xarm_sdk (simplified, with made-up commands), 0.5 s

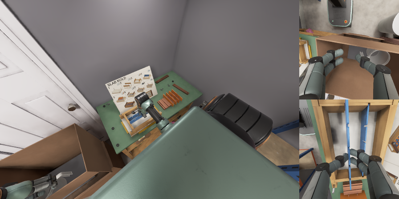R 450 -246 959, 10 -1 -100, 99 -5 10, 0, tips 0 -8 145, 12 8 146, -12 7 146. L 337 311 1141, 0 -13 -99, -2 99 -13, 28, tips 0 23 145, 12 -22 146, -12 -22 146. Base. Camera 110 -46 1687, 46 -38 -80, -63 -77 0
right.set_servo_cartesian([450.4, -245.9, 958.8, 174.5, 0.1, 87.1])
right.set_gripper_position(0)
right.move_thumb(0.0, -8.1, 144.6)
right.move_index(11.5, 7.7, 145.9)
right.move_middle(-11.5, 7.3, 146.3)
left.set_servo_cartesian([336.8, 310.8, 1141.0, -172.3, -0.3, -179.0])
left.set_gripper_position(188)
left.move_thumb(0.0, 23.2, 145.1)
left.move_index(11.5, -21.7, 146.2)
left.move_middle(-11.5, -21.7, 146.1)
base.move(0.0, 0.0, 0.0)

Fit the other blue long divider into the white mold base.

right.set_servo_cartesian([450.1, -245.8, 921.7, 174.3, 0.4, 87.1])
right.set_gripper_position(3)
right.move_thumb(0.0, 4.9, 138.3)
right.move_index(11.5, -2.1, 141.4)
right.move_middle(-11.5, -2.7, 141.7)
left.set_servo_cartesian([336.9, 310.9, 1140.9, -172.4, -0.3, -179.0])
left.set_gripper_position(186)
left.move_thumb(0.0, 23.3, 145.1)
left.move_index(11.5, -21.8, 146.1)
left.move_middle(-11.5, -21.8, 146.1)
base.move(0.1, -0.2, 0.0)
